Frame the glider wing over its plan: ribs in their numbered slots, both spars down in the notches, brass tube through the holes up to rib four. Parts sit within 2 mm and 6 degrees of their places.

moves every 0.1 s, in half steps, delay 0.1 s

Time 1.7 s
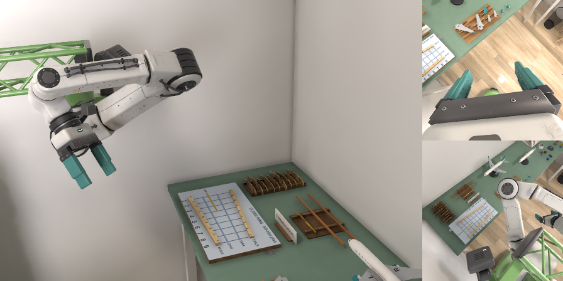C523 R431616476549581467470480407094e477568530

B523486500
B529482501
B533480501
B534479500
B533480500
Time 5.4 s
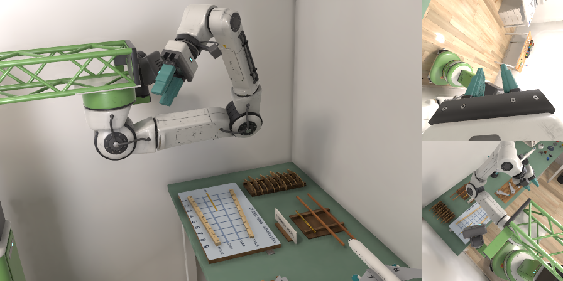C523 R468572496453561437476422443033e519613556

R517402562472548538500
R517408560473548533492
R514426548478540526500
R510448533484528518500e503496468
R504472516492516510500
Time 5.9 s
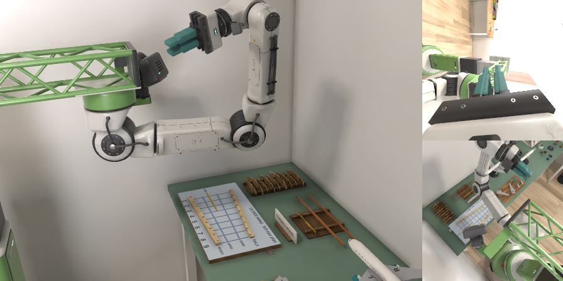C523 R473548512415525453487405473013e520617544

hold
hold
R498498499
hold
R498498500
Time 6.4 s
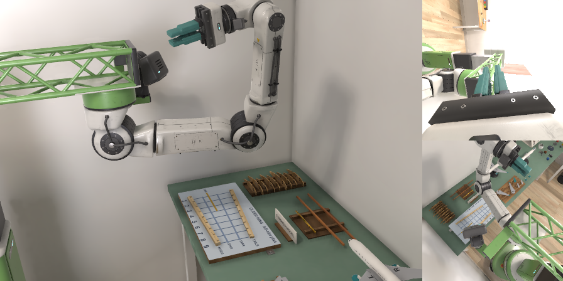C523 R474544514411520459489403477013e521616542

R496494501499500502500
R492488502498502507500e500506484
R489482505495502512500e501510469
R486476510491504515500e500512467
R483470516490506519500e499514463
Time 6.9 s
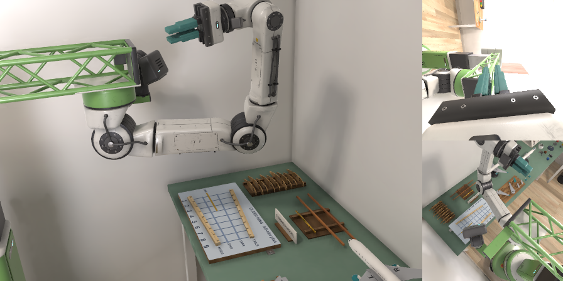C523 R473542515410515459494402479013e521617538

R483466523490508525500e498514449
R486464528489510530500e495524446
R493460537488512534500e492524442
R495460548489516538500e489522431
R506466558488522542500e484532428
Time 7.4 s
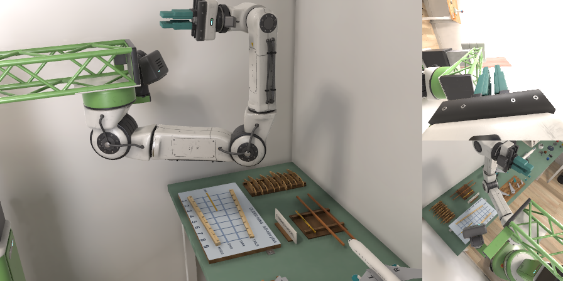C523 R469533522407489466516402489013e520621526

R519468568487528546500e479530423
R531474577487532548500e474532418
R547488583486538551500e467536415
R563500588486544553500e461538415
R579516588486550553500e455540416
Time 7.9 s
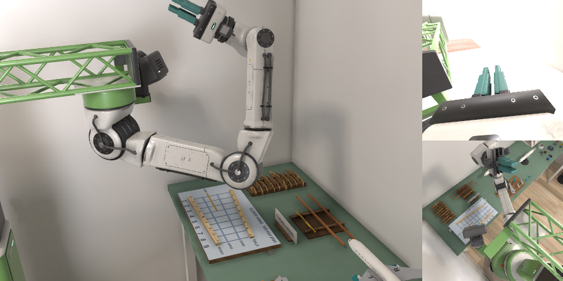C523 R476526541416447494554416490013e514630505

R593536586484554553500e446540414
R604558580482556552500e438542416
R614578569479560550500e431544418
R618600560477562549500e426544425
R615620548475562547500e421542431
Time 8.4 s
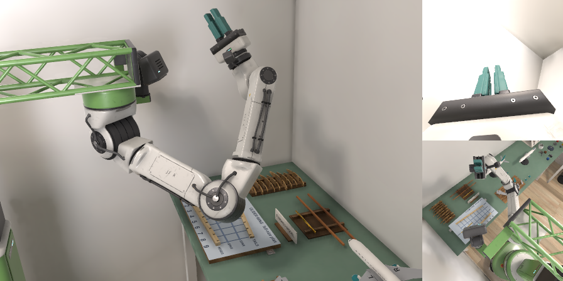C523 R501538563458417537577446466013e499641484

R609636535470560544500e419542437
R598650523467556543500e416540444
R583660513464552540500e414538451
R567664506462548538500e414536459
R549664500463542536500e418534469
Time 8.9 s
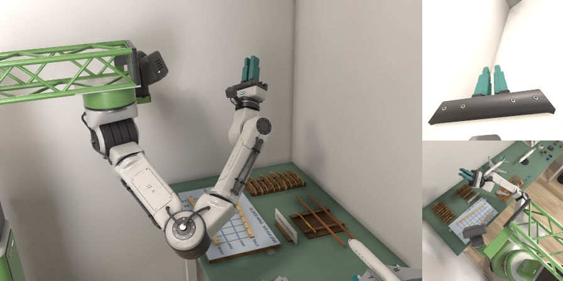C523 R529576571520427565569464437013e478654469

R532660496463534534500e420532474
R515654494464528531500e423528480
R502642493466524529500
R491630496467518527500
R481616498470514522500
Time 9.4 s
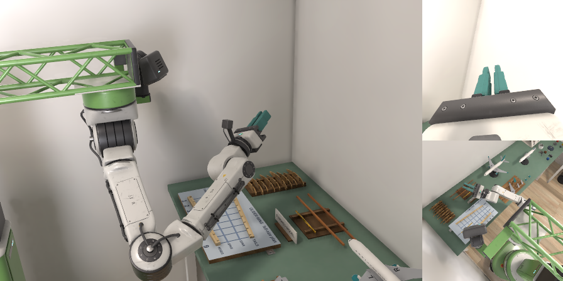C523 R537618570559462571559461429013e456663463

R477600499474508521500
R476584502476506518500
R474570502479504515500
R474556504484502512500e470512503
R480542503488500509500e476510504
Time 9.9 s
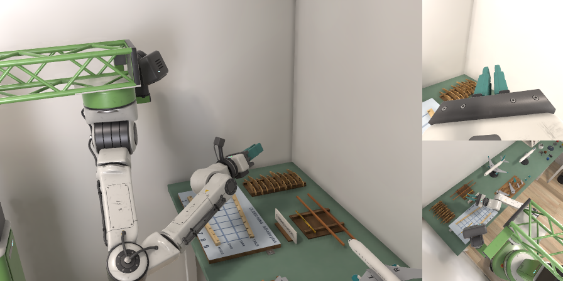C523 R530644570570490571561456434013e442669463

R486528503492500508500e485506499
R492516502e494502499
Re496502501
hold
hold
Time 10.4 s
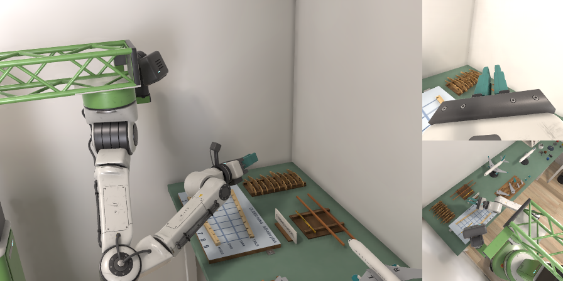C523 R527651571570498571563455437013e438671464

hold
R500476500
R505454505499496502500
R517448520496486509500
R532456538494476516500
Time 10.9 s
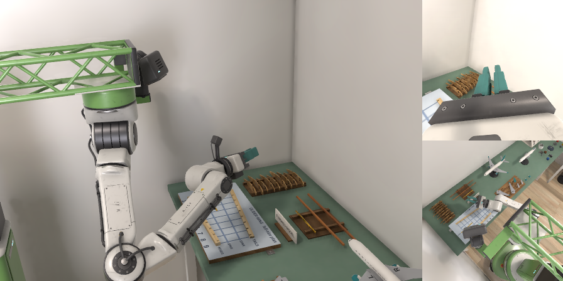C523 R528645572569500573565456439013e441670464

R536486545492472518500e616400478
R535516543490474519500e597410491
R535534543488474519500e586426508
R538546555484474520500e589450528
R541556568479472524500
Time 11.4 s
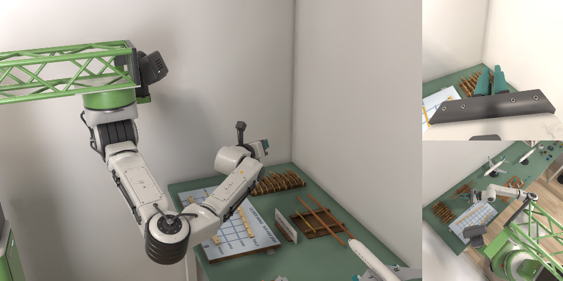C523 R538647583547519586585464461013e469646460

R534556580476474527500
R525550585473478525500
R519548588471480524500
R520544590468482522500
R520536590464480519500
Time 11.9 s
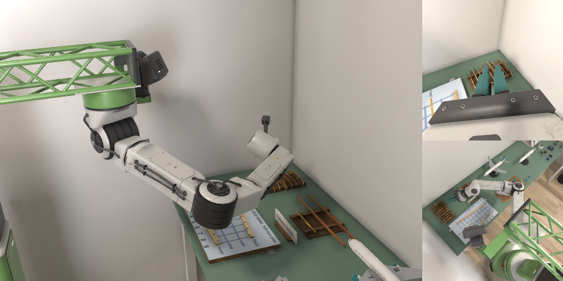C523 R546661606520548586597480489013e496637478

R522530589461476518500
R528524588461470516500
R529524584462466513500
R522546567469470510500
R517576545477478506500
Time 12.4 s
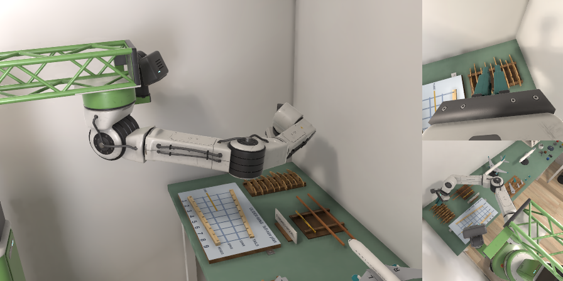C523 R553669629490575565598496520013e518625515

R512594524486488503500
R505592511494494499500
R502576501498498499500
R502554501
R500528500
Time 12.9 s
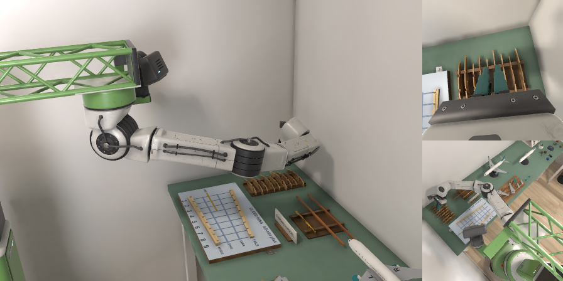C523 R555691634483581557596500529013e519633533

hold
R500500498
hold
R500502500
R501512506
R503524512500498500500
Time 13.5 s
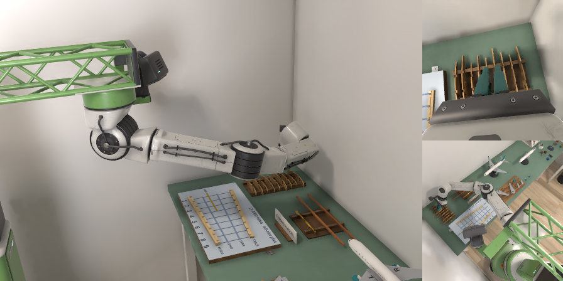C523 R555693634483581557596500529013e518635533

R502532510
R501534504
R499532502
R500526500
R500514500
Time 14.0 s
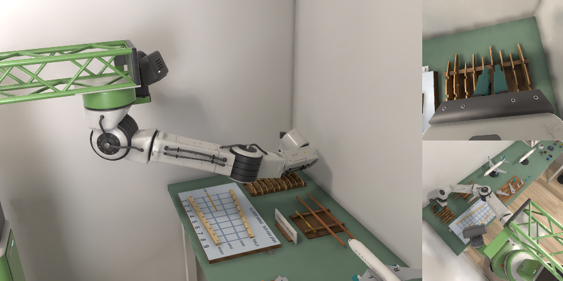C523 R555701636482581556596500530013e517640537

hold
R500500500
R500500500500500500487
hold
hold
hold
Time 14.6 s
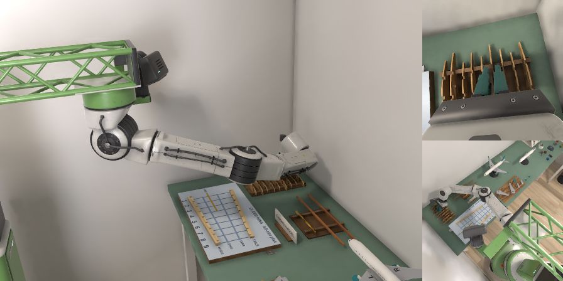C523 R555704636482581557596500530010e517641538

hold
hold
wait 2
R500474500
R498446499
R486422495500508500500
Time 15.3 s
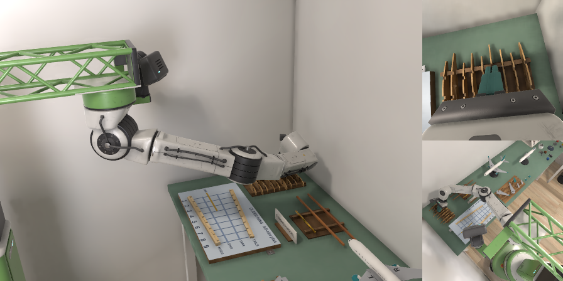C523 R555702636482581557596500529002e517640537

R471418493500520500500
R452446487500536500500e507438428
R434482483500546500500e504426431
R432500482502546501500e503420452
R440502484502538501500e503424479
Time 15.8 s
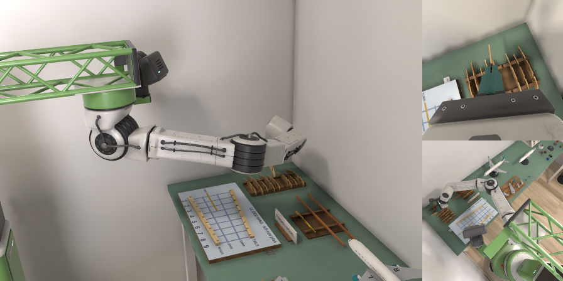C523 R546687633497581559600499506002e519625523

R451504485500532502500e501426496
R454504489500532502500e500414518
R454506489500532502500e498400542
R454506487499530502500e495422540
R458498488499528502500e496454526
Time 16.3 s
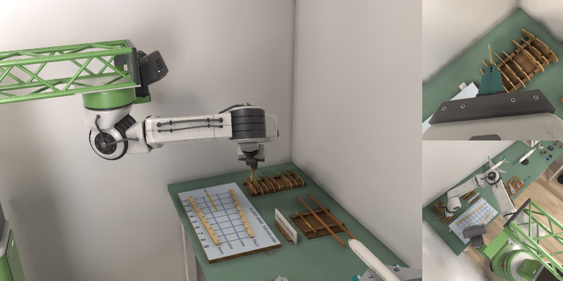C523 R532689630516580558596500474002e519602524

R460502487500528500500e500492508
R460502489500528500500e504520499
R451502483500536500500e506538501
R429502472500552500500e508552517
R414498461500564500500e509560537
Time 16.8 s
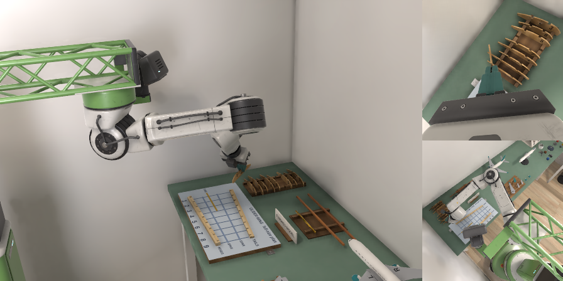C523 R520689626530580551586500449002e519600526

R411494448501568498500e507562556
R416494436500568498500e504556569
R421496429500564498500e500556574
R435506438498552500500e495536573
R461526460498532500500e494518559
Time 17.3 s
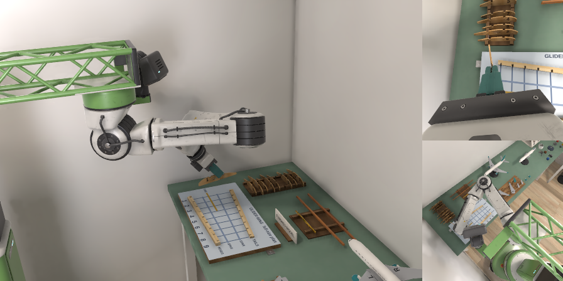C523 R498688611555579527543501410002e521615540

R483532481498516500500e494514536
R494520493e497512513
hold
hold
R503516503498498500500
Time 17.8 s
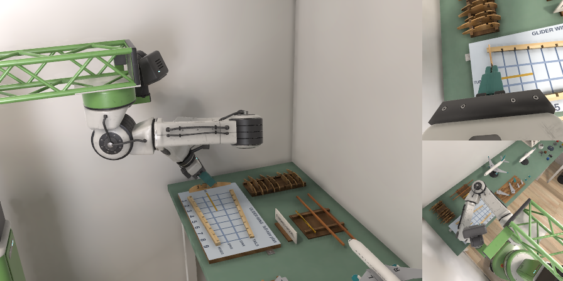C523 R492693606558579518528501404002e520619548

R506528507
R503522505
hold
hold
hold
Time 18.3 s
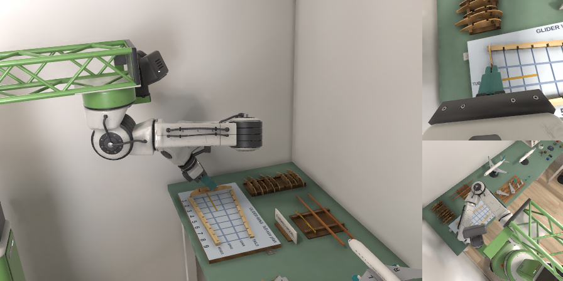C523 R493697607558580518529500404002e520621548

R500498500500500498500
R500500500
R498504500
R498506500
R500508500
R500508500
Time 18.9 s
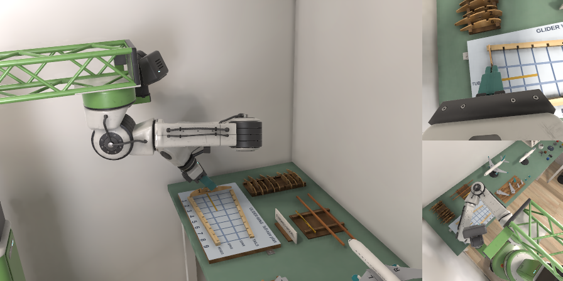C523 R493698607559579517529499404002e520622549

R498506499
R496506499
R496506499
R498508499
R500508498499500502500
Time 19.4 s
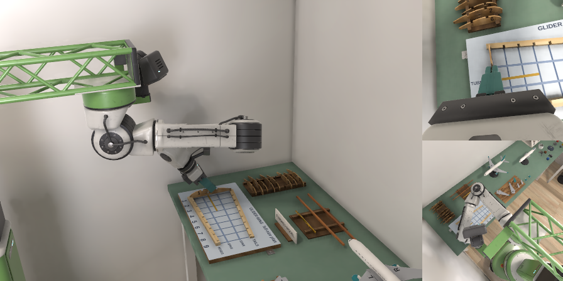C523 R493700607559579518529500404002e519623549

R500508500499500504500
R500508500
R500506500499500502500
R500504500
hold
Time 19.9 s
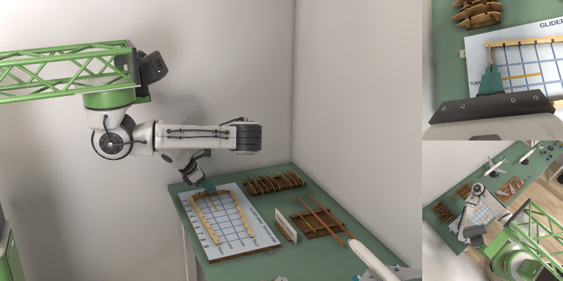C523 R493701607557580517529500404002e519624548

R500500500500500500500
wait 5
R500500500500498500511
hold
hold
hold
hold
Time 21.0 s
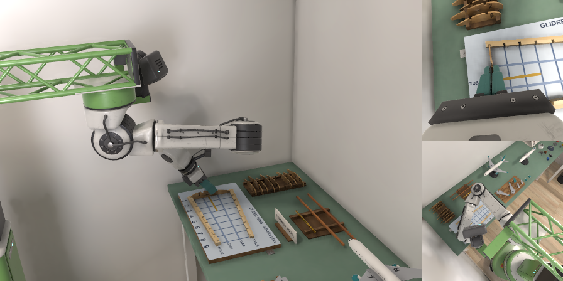C523 R493702607557580517530499404012e519624548

hold
R500486500
R500462500
R508450515498496507500
R524460546491486521500
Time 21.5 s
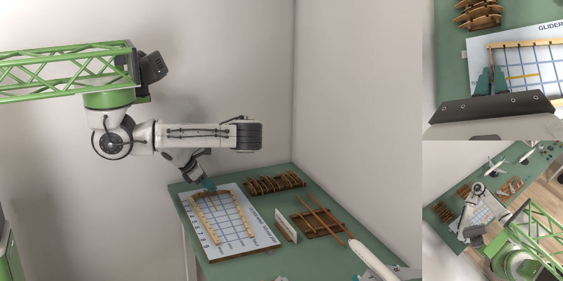C523 R493698607557580517530499405013e520622548

R543476566488470528500
R559486566490452525500
R570490551495438514500
R575486529502432501500
R573484511507432494500
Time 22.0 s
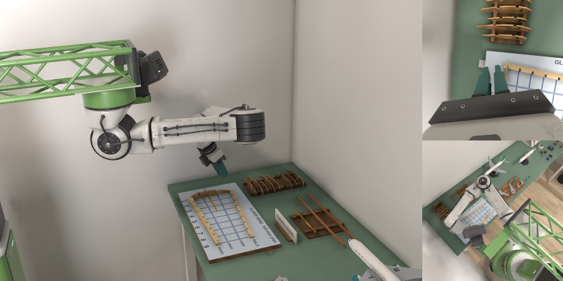C523 R505691621535591524559499419013e521611538

R565484505511432493500
R557486507511434495500e491478436
R547488507511442495500e492482457
R539492509509448496500
R533494510510450498500
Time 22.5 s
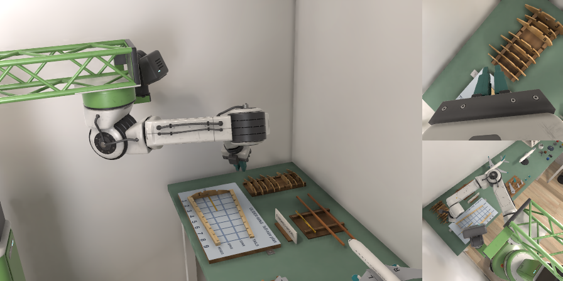C523 R521687624517586547594500467013e519605520

R532494515510450500500e497568472
R530496515508450498500e494596477
R528516514508448498500e493610498
R526540514508448500500e490610517
R517552510506462501500e492580525
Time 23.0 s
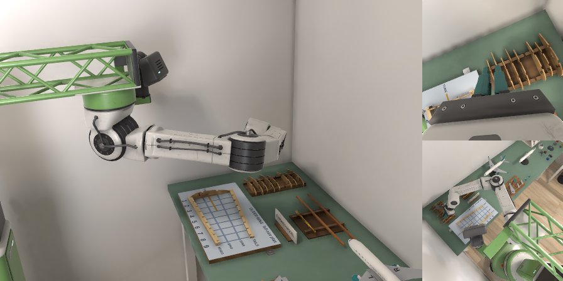C523 R530688627493582556599500512013e518624515

R505552505502482500500e492552516
R500532500e496524507
Re499506502
R500500500500500500500
hold
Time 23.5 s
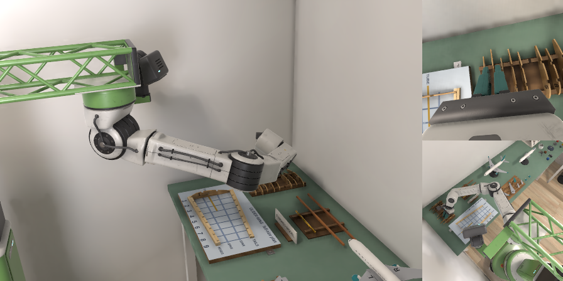C523 R532697628483581556596500529013e516636518

hold
hold
hold
R500512500
R500526500
R500530500
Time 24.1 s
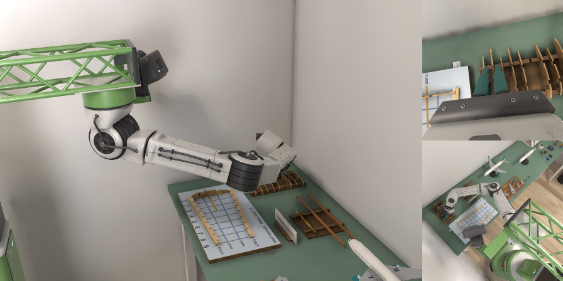C523 R532699629483581556596500529013e516637519

R498526500
R498516500
hold
hold
R500498498500500500487
hold
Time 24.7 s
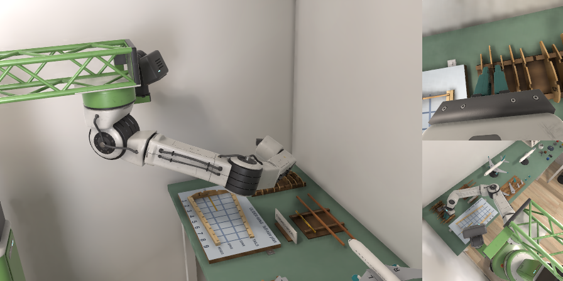C523 R532704629483581556596500529013e515640520

hold
hold
R500500500
hold
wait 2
R500476500
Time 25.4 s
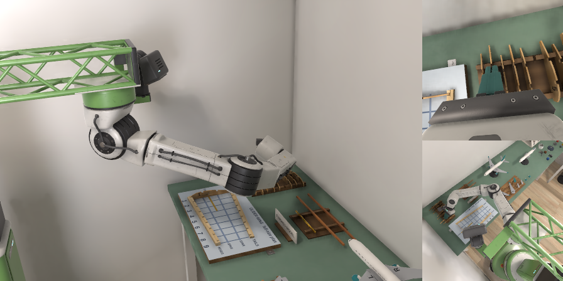C523 R532704629483581556596500529002e515640519

R500448500
R500420498
R496404499498504500500
R493396496496514499500
R488400493493526498500
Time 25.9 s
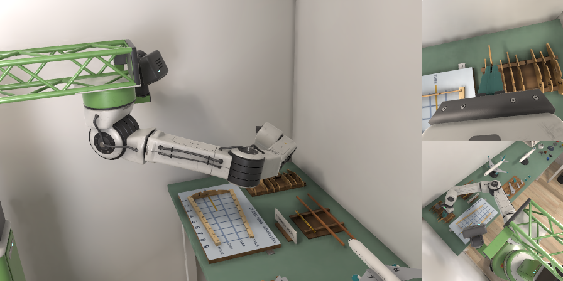C523 R532688628484581556596500528002e517631517

R481424488487542499500
R471452484482554500500
R466482479480560501500
R464502478482562502500
R461516477485564506500
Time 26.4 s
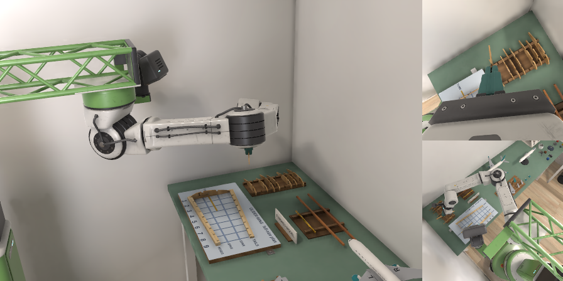C523 R526672625506588547599500488002e518601517

R455522474485564508500
R448530472489566507500
R441536471491566504500
R436542466497566503500e507516546
R432544459501566498500e513544538
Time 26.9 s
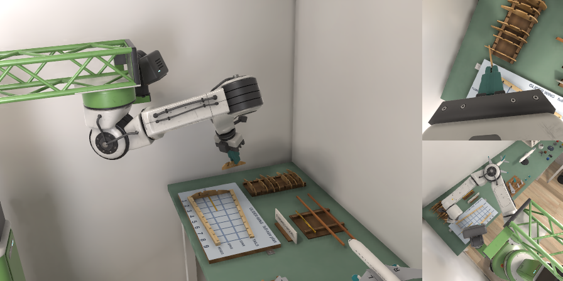C523 R513679618524593528576500435002e517586530

R433538444509560485500e514552532
R441532434512552474500
R455534433515540468500
R468538444513528468500
R481542465507514480500
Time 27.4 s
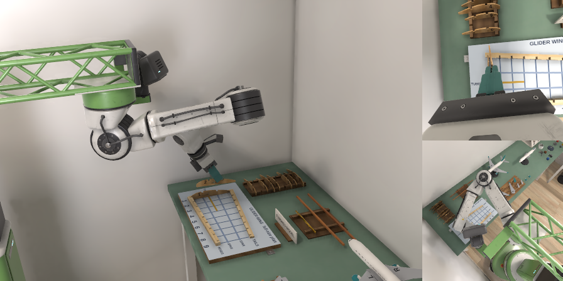C523 R497689603549585518536499407002e520599541

R493542487502506491500
R499528496
hold
hold
hold
